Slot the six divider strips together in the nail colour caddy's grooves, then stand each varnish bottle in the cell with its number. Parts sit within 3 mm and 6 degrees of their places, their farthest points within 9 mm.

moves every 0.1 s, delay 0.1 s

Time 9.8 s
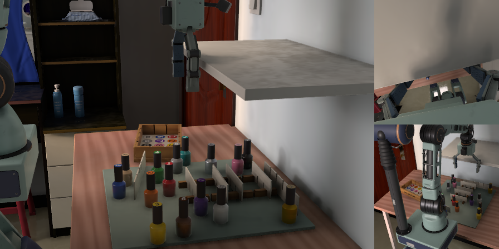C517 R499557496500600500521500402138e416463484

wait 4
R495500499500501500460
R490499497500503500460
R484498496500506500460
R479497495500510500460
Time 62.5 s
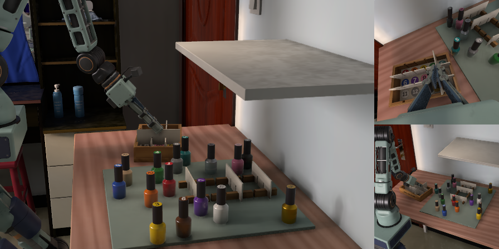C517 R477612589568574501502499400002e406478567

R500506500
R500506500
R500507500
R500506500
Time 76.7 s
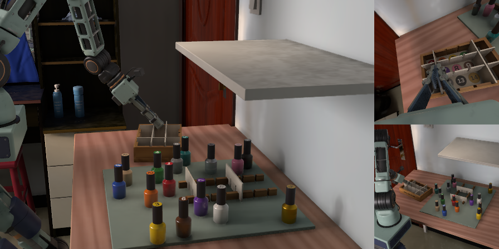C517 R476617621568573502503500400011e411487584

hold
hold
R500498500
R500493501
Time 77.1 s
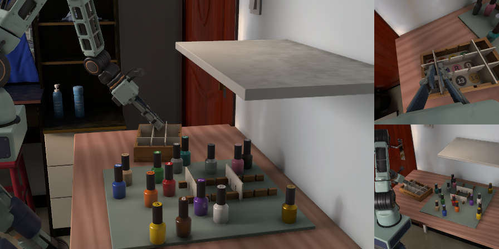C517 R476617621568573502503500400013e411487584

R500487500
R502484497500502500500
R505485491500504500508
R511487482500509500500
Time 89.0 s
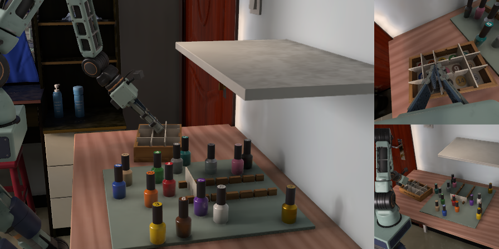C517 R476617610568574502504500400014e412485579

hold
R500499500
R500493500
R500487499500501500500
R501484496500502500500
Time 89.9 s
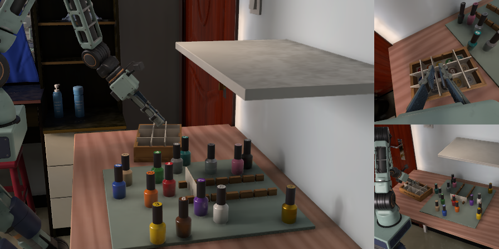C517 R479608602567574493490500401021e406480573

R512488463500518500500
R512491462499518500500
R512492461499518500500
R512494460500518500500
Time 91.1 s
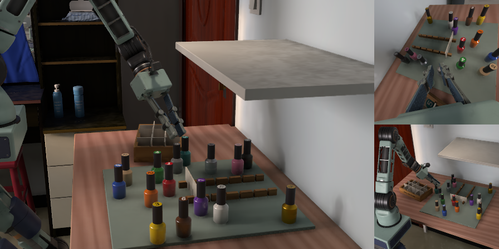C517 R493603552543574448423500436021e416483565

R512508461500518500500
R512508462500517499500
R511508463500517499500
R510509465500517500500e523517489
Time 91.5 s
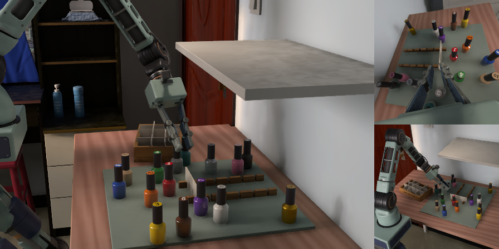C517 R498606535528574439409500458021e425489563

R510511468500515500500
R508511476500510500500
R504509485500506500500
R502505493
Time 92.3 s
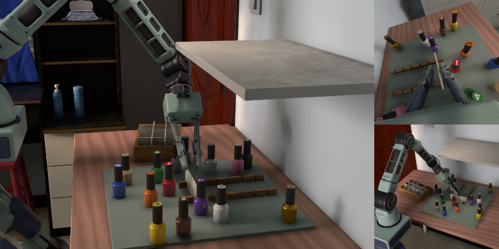C517 R502612522514574434402500478021e434496559

R500510496
R501513495
R501513494
R501510495
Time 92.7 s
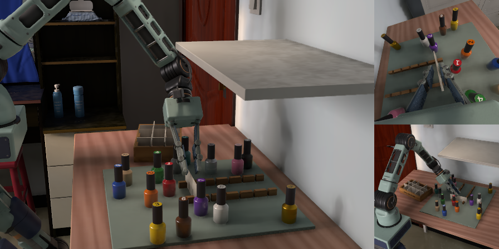C517 R503617520514574434402500478021e436498559

R501507497
hold
hold
R500500500500500499479
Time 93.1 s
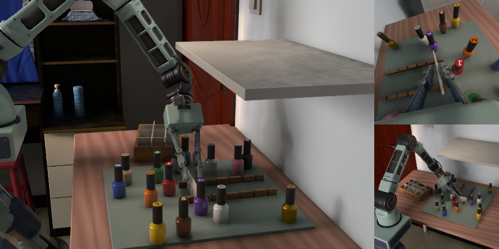C517 R503618519515574434402500478021e437499559

hold
hold
hold
hold
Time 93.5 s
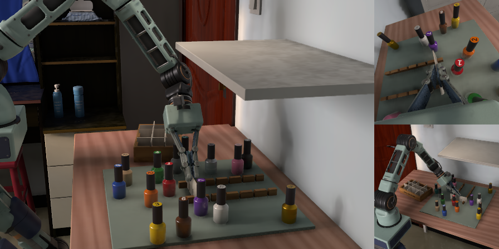C517 R503619519515574434402501478003e437499559

hold
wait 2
R500492501
R500484501500500500500
R499478502500499500500
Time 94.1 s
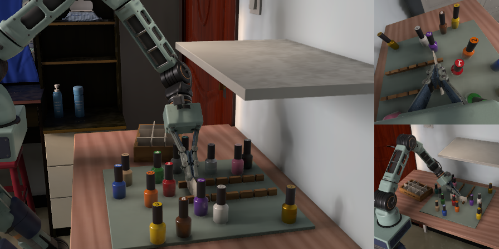C517 R503616519515574434402500478002e435497559

R498477504500497500500
R494476512500492500500
R490476520499487500500
R487479526499484500500e472477500
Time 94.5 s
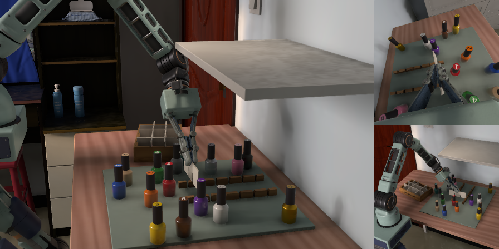C517 R501606523521574436405501470002e426489559

R487482529500483501500e471478499
R487484530500483501500e471480500
R487486532500483500500
R487488536500482500500
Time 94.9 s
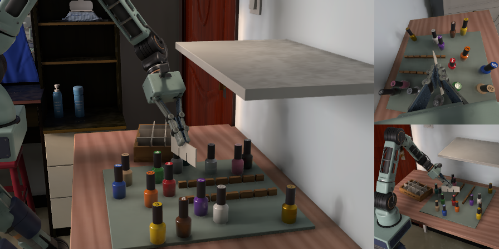C517 R495598536537573443416500446002e413480559

R487489537500483501500
R489491536500483501500
R489494537500482500500
R488496539500482500500
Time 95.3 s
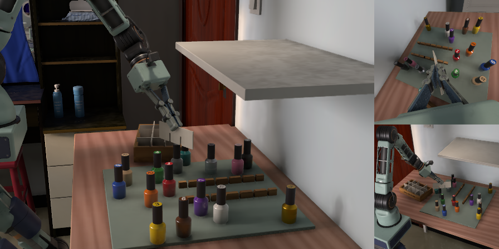C517 R490594552550574455433500425002e403475560

R488498539500483500500
R489500539500483501500
R488503538500482501500
R488504540500482500500
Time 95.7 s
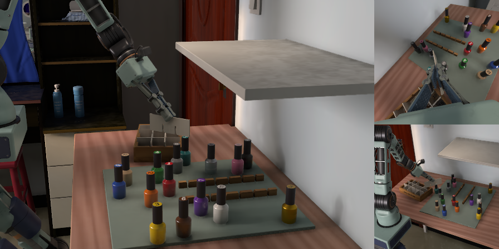C517 R484594571561574471459499409002e397473561

R488506539501482500500
R489508538501483500500
R489509539500482500500
R489511538500483500500
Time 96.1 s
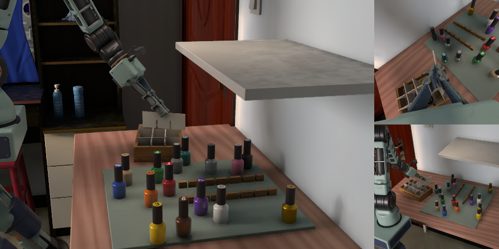C517 R480596586567573487481500402002e396473563

R490512533500484501500
R493512524500489501500
R496511514501493500500
R498507506
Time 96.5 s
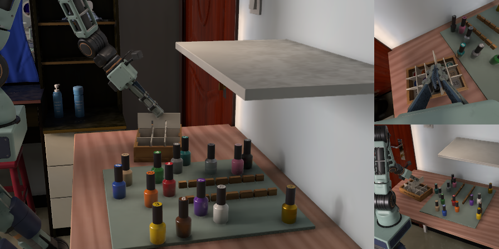C517 R476601599568574500501499400002e400475566

R499502501
hold
hold
hold
hold
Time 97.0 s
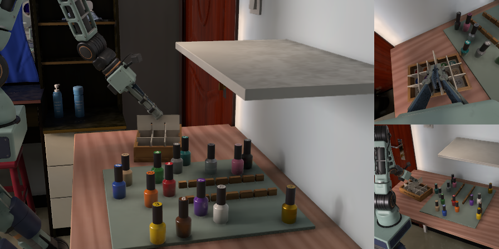C517 R476602600568574501502500400002e400475566

R501500499
hold
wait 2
R500501500500500501500
R501502500500500502500
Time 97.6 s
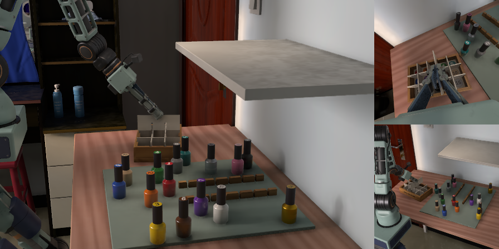C517 R476603599567574501502500400002e400475566

R501504500500499502500
R501505500500499502500
R501505500500500502500
R501505500500500502500
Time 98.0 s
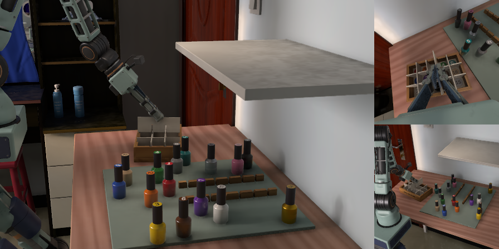C517 R477605599565576502503500400002e402476566

R501505500500500502500
R500505500
R499505500
R499505500
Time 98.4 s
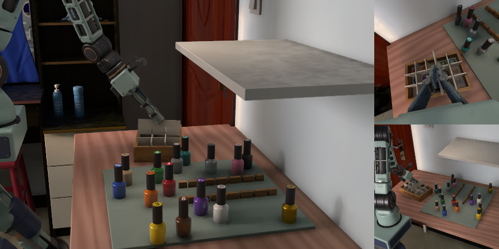C517 R477607599564577502503500400002e403476567

R500504500
R501503500
R501502500
R501502500
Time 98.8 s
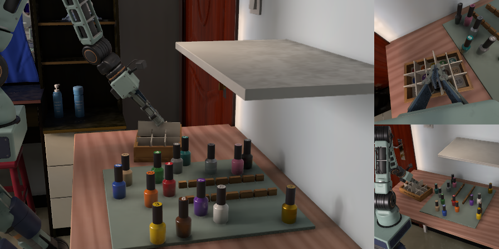C517 R477608599564577502503500400002e404477567

R501502500
R500503500500500499500
R499503500500500498500
R498504500500500497500
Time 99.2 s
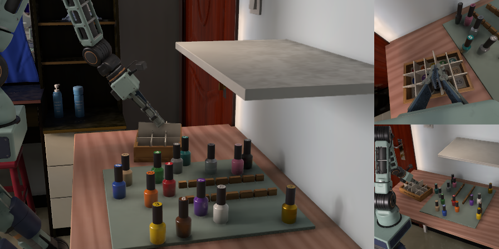C517 R477609599565576502503500400002e406478568

R498504500500500497500
R498504501500500498500
R499505500500500499500
R499506500
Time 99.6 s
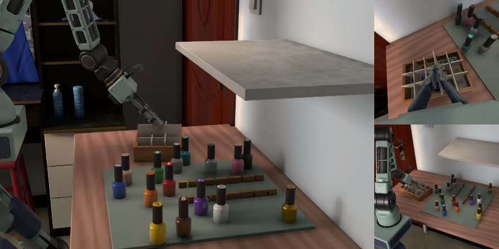C517 R476611599567574502503500400002e408479570

R500506500
R500506500
R500506500
R500506500
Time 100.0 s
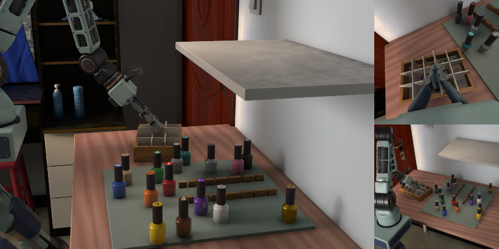C517 R476614599567574502503500400002e410481571

R500506500
R500506500
R500506500
R500506500
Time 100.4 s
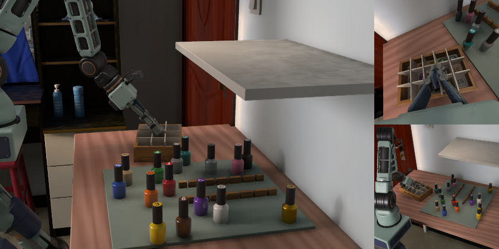C517 R476616599567574502503500400002e412482572

R500506500
R500506500
R500504500
R500504500
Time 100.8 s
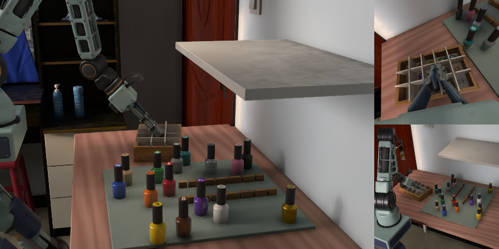C517 R477617599568574502503500400002e414484572

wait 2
R500502500
R500501500500500500510
R500500500500499500507
hold
R500499500500500500500
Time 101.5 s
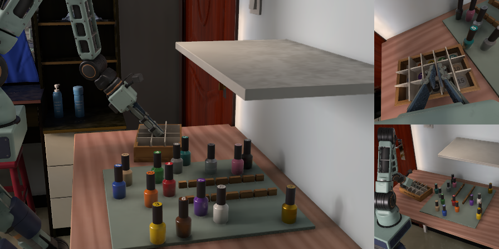C517 R476617599567574502504500400013e414484572

R500499500
R500494500
R500488499
R502484497500502500500
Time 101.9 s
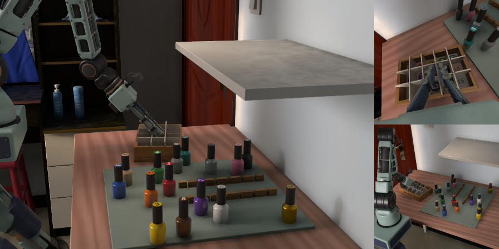C517 R476616599567574502504500400013e412482571

R506484494500504501522
R514485486500507502500
R521486478500511503500
R526488472500514503500
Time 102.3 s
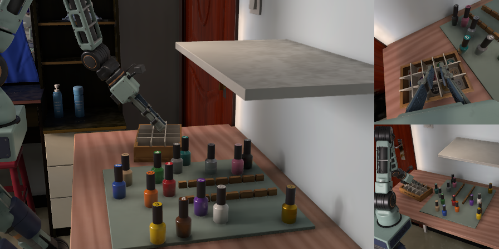C517 R480609595566575497495500400032e407478567

R528488469500515503500
R529489467500516503500
R528491468501515504500
R528492466502515505500
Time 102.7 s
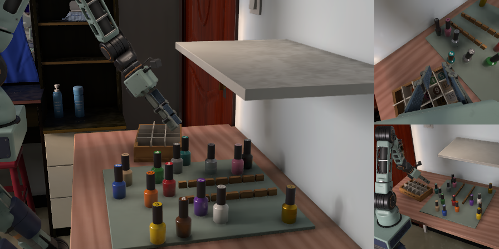C517 R493604581560578483473499404035e409478564

R528493465502514505500
R528494465502513506500
R528496466503513506500
R527498467503512506500
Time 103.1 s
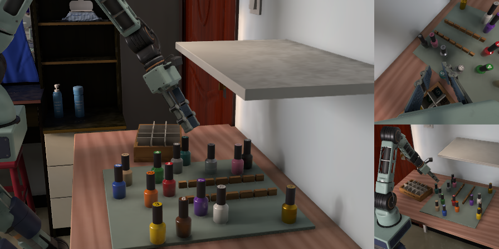C517 R505601566548584474453499412035e416481557

R524500470503511505500
R517504480502508503500
R509506489501504501500
R504504496
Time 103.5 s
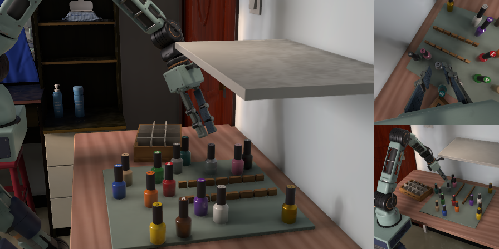C517 R513602555538588471441499419035e423485553

R501501498
hold
hold
hold
